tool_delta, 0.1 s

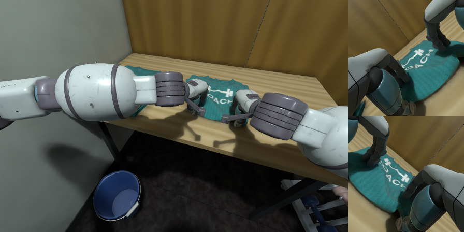R 247 383 401, 13 94 32, 16 -33 93, 50, tips 21 23 153, 30 93 154, 6 93 155. L 97 382 462, 14 94 31, -54 34 -77, 50, tips 21 -23 153, 30 -93 155, 5 -93 154. Base. Head -3 44. Camera 431, 0 70 72, 100 0 0

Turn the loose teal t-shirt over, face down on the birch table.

R501500497500500500501t500499500i500500500m500499500 L500500497500500500501t500501500i500499500m500500500 B500500500
